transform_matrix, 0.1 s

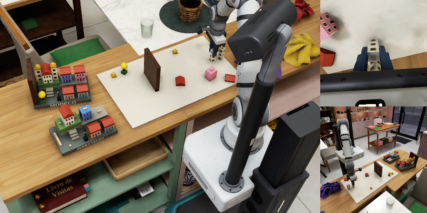R 550 -214 67, 0 -1 -100, 98 -18 0, 21. Base. Camera -591 812 1437, 54 -36 -76, -50 -86 5
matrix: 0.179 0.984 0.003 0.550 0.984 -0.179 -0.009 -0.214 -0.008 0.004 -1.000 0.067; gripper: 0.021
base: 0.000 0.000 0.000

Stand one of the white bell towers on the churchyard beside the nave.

matrix: 0.179 0.984 0.002 0.550 0.984 -0.179 -0.009 -0.213 -0.009 0.004 -1.000 0.079; gripper: 0.000
